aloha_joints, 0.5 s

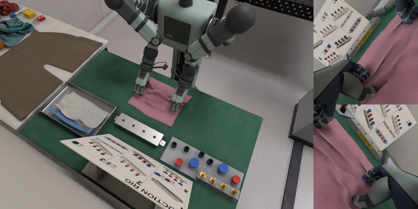R joints 128 1 59 129 64 19 32, 412 -26 13, 1 0 -100, 100 1 1, 43, tips 12 10 104, 18 66 105, 3 66 105, -10 67 102. L joints 142 16 32 142 41 28 16, 410 155 13, 2 1 -100, -100 -1 -2, 25, tips 13 -21 104, 17 -56 105, 3 -60 105, -10 -57 102. Torso joints 619. Base. Camera 871 327 802, -45 -27 -85, -51 86 -1
[2.472, 0.281, 0.558, 2.473, 0.719, 0.496, 0.272, 0.31, 0.013, -0.021, 0.104, 0.017, -0.056, 0.105, 0.003, -0.060, 0.105, -0.010, -0.057, 0.102, 2.234, 0.024, 1.026, 2.244, 1.116, 0.327, 0.565, 0.54, 0.012, 0.010, 0.104, 0.018, 0.066, 0.105, 0.003, 0.066, 0.105, -0.010, 0.067, 0.102, 0.619, 0.000, 0.000, 0.000]

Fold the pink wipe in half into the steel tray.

[2.463, 0.279, 0.554, 2.468, 0.718, 0.507, 0.270, 0.28, 0.013, -0.022, 0.104, 0.017, -0.055, 0.104, 0.003, -0.058, 0.105, -0.010, -0.052, 0.102, 2.231, 0.019, 1.024, 2.243, 1.115, 0.329, 0.567, 0.56, 0.013, 0.009, 0.104, 0.018, 0.065, 0.105, 0.003, 0.066, 0.105, -0.010, 0.066, 0.102, 0.619, 0.000, 0.000, 0.000]
